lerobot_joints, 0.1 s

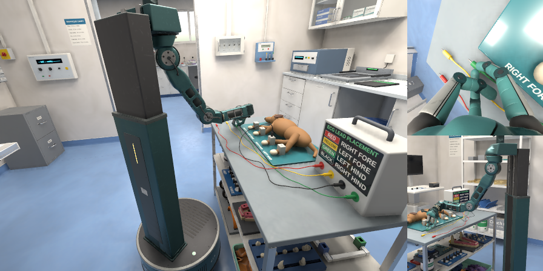R joints 35 24 71 72 -84 98, 564 -111 31, 37 40 -84, -57 -61 -54, 17, tips 0 29 104, 9 5 155, -9 5 154. Torso joints 621. Base. Camera -554 -673 518, 72 55 -42, 59 -81 -5
{"j1.pos": 34.6, "j2.pos": 24.2, "j3.pos": 70.6, "j4.pos": 72.2, "j5.pos": -83.6, "j6.pos": 97.6, "grip.pos": 12, "thumb_x.pos": 0.0, "thumb_y.pos": 29.3, "thumb_z.pos": 104.4, "index_x.pos": 9.5, "index_y.pos": 5.5, "index_z.pos": 154.8, "middle_x.pos": -9.2, "middle_y.pos": 5.3, "middle_z.pos": 154.4, "t1.pos": 621.5, "forward.pos": 0.0, "left.pos": 0.0, "turn_left.pos": 0.0}

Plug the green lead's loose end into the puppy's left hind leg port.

{"j1.pos": 34.6, "j2.pos": 24.3, "j3.pos": 75.5, "j4.pos": 71.8, "j5.pos": -85.2, "j6.pos": 102.2, "grip.pos": 10, "thumb_x.pos": 0.0, "thumb_y.pos": 29.2, "thumb_z.pos": 104.5, "index_x.pos": -7.0, "index_y.pos": -4.2, "index_z.pos": 144.9, "middle_x.pos": 7.5, "middle_y.pos": -4.5, "middle_z.pos": 143.6, "t1.pos": 621.5, "forward.pos": 0.0, "left.pos": 0.0, "turn_left.pos": 0.0}
